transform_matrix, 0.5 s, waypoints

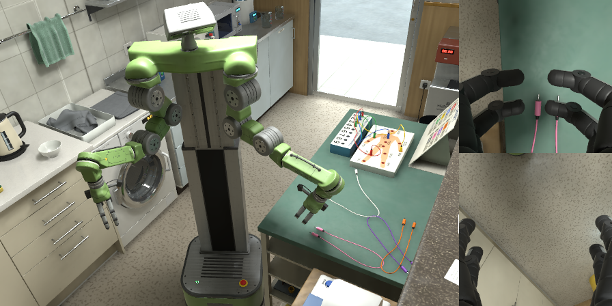R 396 -342 1014, -2 3 -100, 87 48 0, 126, tips 18 -74 147, 18 74 147, -18 74 147, -18 -74 147. L 290 435 905, -26 -36 -89, -85 53 3, 22, tips 19 19 130, 18 -19 130, -18 -19 130, -18 18 130. Base. Camera 1537 365 2111, -81 -14 -57, -10 99 -9
right matrix: -0.484 0.875 -0.019 0.396 0.874 0.484 0.032 -0.342 0.037 -0.001 -0.999 1.014; gripper: 0.126; thumb: 0.018 -0.074 0.147; index: 0.018 0.074 0.147; middle: -0.018 0.074 0.147; ring: -0.018 -0.074 0.147
left matrix: -0.458 -0.850 -0.259 0.290 -0.769 0.525 -0.365 0.435 0.446 0.032 -0.894 0.905; gripper: 0.022; thumb: 0.019 0.019 0.130; index: 0.018 -0.019 0.130; middle: -0.018 -0.019 0.130; ring: -0.018 0.018 0.130
base: 0.000 0.000 0.000

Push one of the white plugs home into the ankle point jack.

right matrix: -0.484 0.875 -0.018 0.396 0.874 0.484 0.033 -0.342 0.037 0.000 -0.999 1.014
left matrix: 0.035 -0.957 -0.287 0.215 -0.936 0.069 -0.344 0.472 0.349 0.281 -0.894 0.894; index: 0.018 -0.019 0.131; middle: -0.018 -0.019 0.131
